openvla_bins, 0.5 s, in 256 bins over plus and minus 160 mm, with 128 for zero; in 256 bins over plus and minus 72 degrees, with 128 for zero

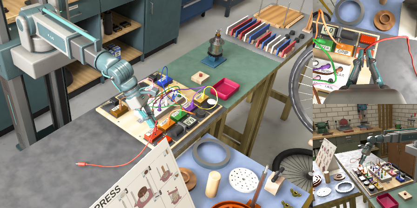R -14 71 1292, 49 81 31, -44 54 -71, 5. Camera 960, 5 -77 -63

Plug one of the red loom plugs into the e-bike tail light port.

128 134 133 128 129 127 0
